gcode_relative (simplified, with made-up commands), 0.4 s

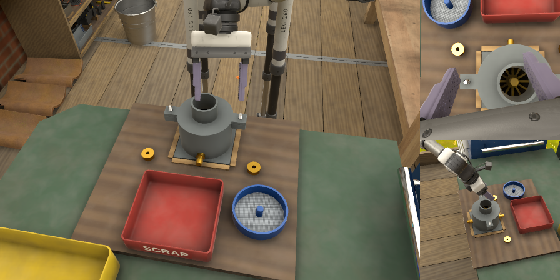R 680 -27 186, 53 0 -85, 9 -99 6, 76. Camera 1198 7 665, -64 -7 -77, -7 100 -3

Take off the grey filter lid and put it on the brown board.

G91 G1 X-24.1 Y-28.2 Z-5.2 A3.3 B-7.9 C-9.0 S76.4
